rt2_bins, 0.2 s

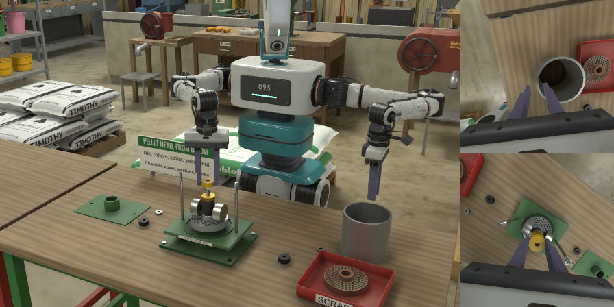R 559 12 218, 0 0 -100, 44 -90 0, 40. L 307 461 174, 0 0 -100, 100 6 0, 34. Base. Camera 1768 793 879, -80 -47 -37, -50 87 -1

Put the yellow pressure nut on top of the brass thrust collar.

0 129 129 126 128 128 128 195 128 128 128 128 128 128 187 128 128 128
